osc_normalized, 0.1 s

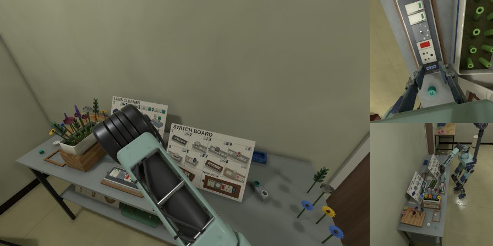R 545 281 853, 0 1 -100, 90 -44 0, 45. Base. Camera 7 123 1536, 81 -11 -57, -14 -99 0

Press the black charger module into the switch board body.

[0.000, 0.000, 0.000, 0.000, 0.000, 0.000, 0.50, 0.000, 0.000, 0.000]
